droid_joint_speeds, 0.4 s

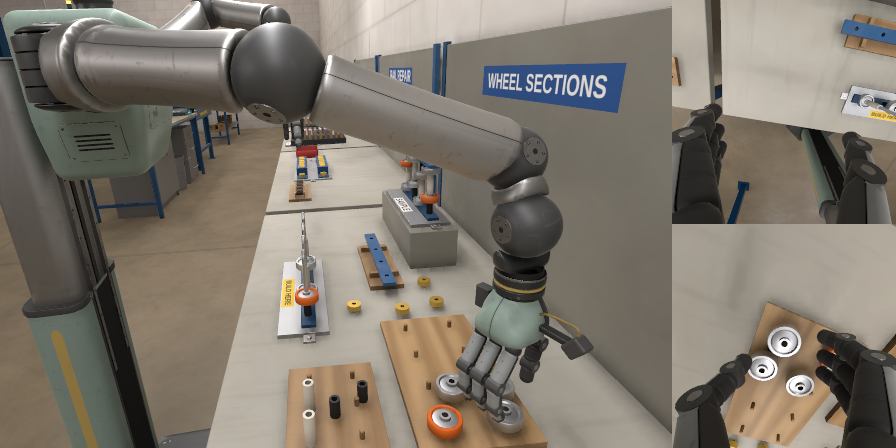R joints 90 40 -125 46 -63 23 -101, 621 -500 73, 0 0 -100, -93 -37 0, 72, tips 0 -45 145, 23 44 147, 0 44 146, -23 44 147. L joints 147 57 -140 126 -74 22 -121, 425 329 302, 1 0 -100, 0 -100 0, 126, tips 0 76 145, 23 -74 147, 0 -74 147, -23 -74 147. Torso joints 849. Base. Camera 332 -915 488, 15 93 -35, 98 -17 -5

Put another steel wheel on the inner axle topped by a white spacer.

[-0.01, -0.02, -0.02, -0.06, 0.01, 0.04, -0.02, 0.43, 0.000, 0.000, 0.000, 0.000, 0.000, 0.000, 0.000, 0.000, 0.000, 0.000, 0.000, 0.000, 0.00, 0.00, 0.00, 0.00, 0.00, 0.00, 0.00, 0.00, 0.000, 0.000, 0.000, 0.000, 0.000, 0.000, 0.000, 0.000, 0.000, 0.000, 0.000, 0.000, 0.000, 0.000, 0.000, 0.000]
